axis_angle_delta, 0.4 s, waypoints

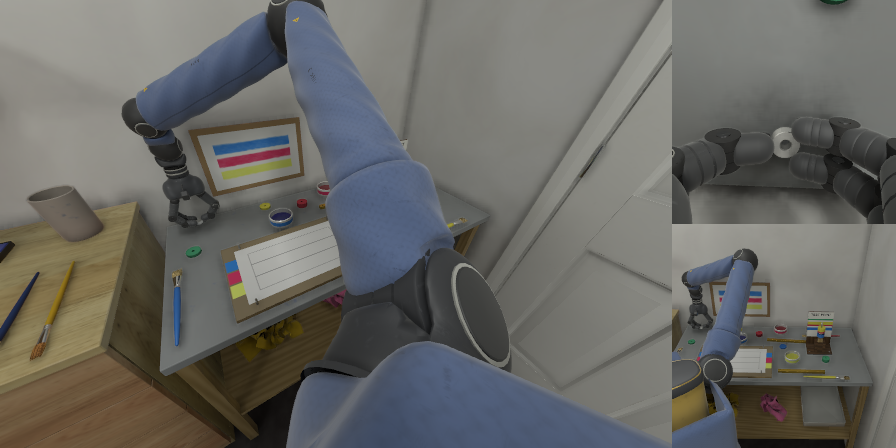R 814 -429 28, 0 1 -100, 56 83 1, 12, tips 0 -19 158, 15 15 160, -15 15 160. Base. Head -63 37. Camera 96 -83 504, 36 -71 -61, -89 -46 0

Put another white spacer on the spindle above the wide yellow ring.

position: -8.3 -7.4 11.6; rotation: -0.85 0.45 0.27 0.1; gripper: 0.0; thumb: 0.0 0.3 -0.1; index: 0.0 -0.4 -0.2; middle: 0.0 -0.4 -0.2
